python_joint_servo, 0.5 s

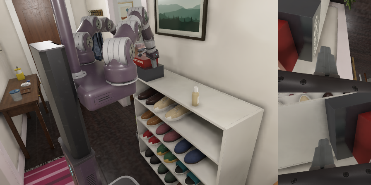R joints -37 71 -11 68 -9 36 51, 564 152 123, 27 10 -96, 11 98 14, 0. L joints 37 62 22 34 27 50 -62, 606 486 130, 39 -13 -91, 18 98 -6, 0. Torso joints 934. Camera -269 -778 527, 53 73 -44, 78 -62 -9
right.servo_j([-0.650, 1.232, -0.185, 1.185, -0.158, 0.628, 0.889])
right.gripper.move(0.000)
left.servo_j([0.645, 1.084, 0.387, 0.595, 0.474, 0.874, -1.081])
left.gripper.move(0.000)
torso.move(0.934)

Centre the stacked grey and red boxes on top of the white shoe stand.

right.servo_j([-0.652, 1.422, -0.196, 0.959, -0.167, 0.661, 0.891])
left.servo_j([0.613, 1.287, 0.228, 0.608, 0.560, 0.838, -1.135])
